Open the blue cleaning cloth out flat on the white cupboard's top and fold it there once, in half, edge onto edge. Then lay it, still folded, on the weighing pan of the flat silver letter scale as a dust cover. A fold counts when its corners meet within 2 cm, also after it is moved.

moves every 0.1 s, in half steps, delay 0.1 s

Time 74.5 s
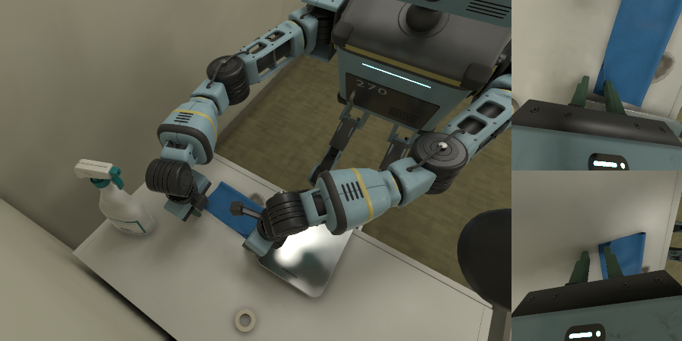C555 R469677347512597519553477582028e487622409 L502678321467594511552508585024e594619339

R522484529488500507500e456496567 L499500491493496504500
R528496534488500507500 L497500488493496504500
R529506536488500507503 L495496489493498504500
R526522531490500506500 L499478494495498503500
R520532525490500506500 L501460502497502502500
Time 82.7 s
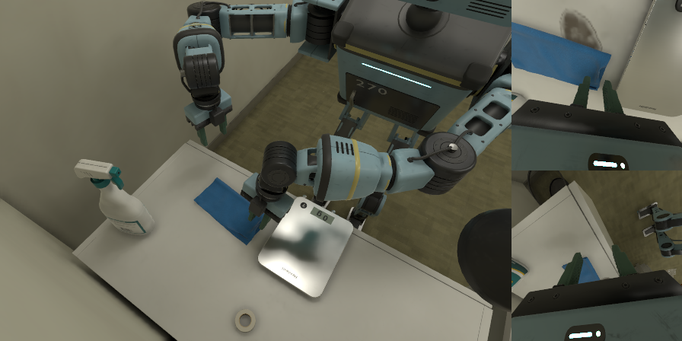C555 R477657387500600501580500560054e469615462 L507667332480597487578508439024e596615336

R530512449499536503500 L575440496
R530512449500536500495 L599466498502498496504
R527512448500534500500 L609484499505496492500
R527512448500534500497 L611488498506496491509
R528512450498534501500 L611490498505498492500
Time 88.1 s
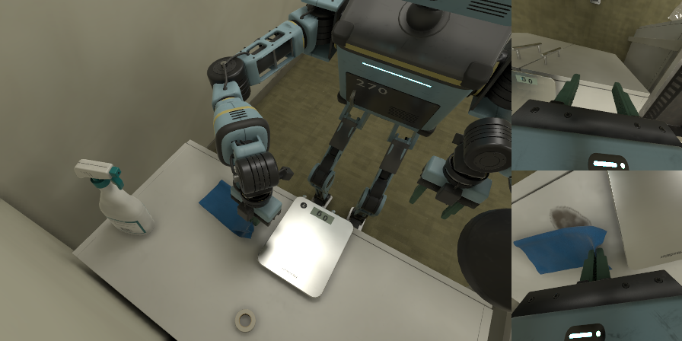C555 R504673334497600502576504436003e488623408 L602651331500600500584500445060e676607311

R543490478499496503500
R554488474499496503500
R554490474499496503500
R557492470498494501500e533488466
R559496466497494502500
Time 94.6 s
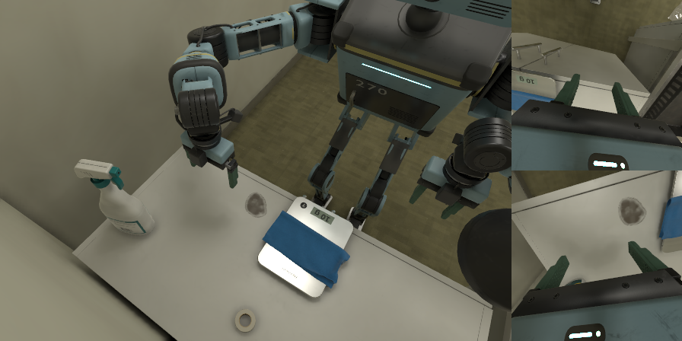C555 R479653357500600500584500446110e474615432 L602651331500600500584500445060e676608311

hold
hold
hold
hold
hold
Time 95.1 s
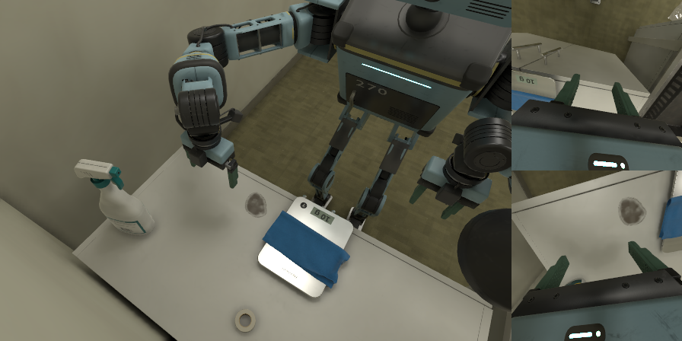C555 R479653357500600500584500446110e474615432 L603651331500600500584500445060e676608311

done
